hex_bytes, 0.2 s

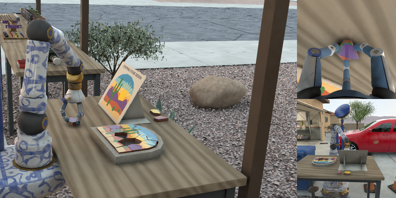R -301 685 1811, 0 100 0, -63 0 77, 43, tips 0 -29 146, 25 15 146, -26 16 146. Base. Camera 709, 2 30 95, 100 -6 0

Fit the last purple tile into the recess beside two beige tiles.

7F77EA714801800847CCB800800800800800800800800800800800800
